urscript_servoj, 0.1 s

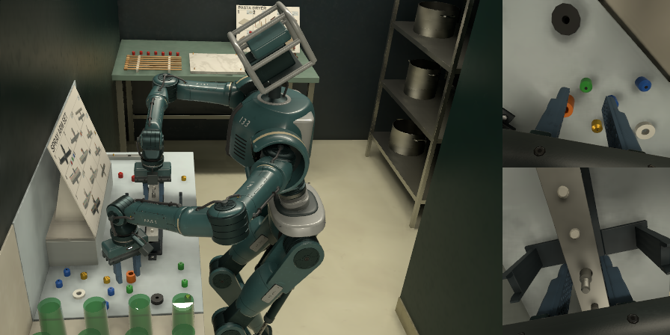R joints 93 13 -100 101 91 -81 -4, 392 11 85, 0 -1 -100, -100 -1 0, 34. L joints 96 64 -109 100 91 -76 -23, 448 342 59, -1 0 -100, 86 51 -1, 41. Torso joints 374. Base. Camera 311 1460 1043, -13 -86 -50, -99 12 6
servoj([1.6190, 0.2329, -1.7374, 1.7566, 1.5872, -1.4208, -0.0656]) # right
rq_move(176) # right
servoj([1.6792, 1.1134, -1.9060, 1.7537, 1.5855, -1.3338, -0.4048]) # left
rq_move(161) # left
set_torso([0.374])
set_base([0.000, 0.000, 0.0000])

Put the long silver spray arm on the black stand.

servoj([1.5869, 0.2293, -1.7600, 1.7501, 1.5501, -1.3955, -0.0626]) # right
rq_move(255) # right
servoj([1.6790, 1.1144, -1.9060, 1.7547, 1.5851, -1.3335, -0.4047]) # left
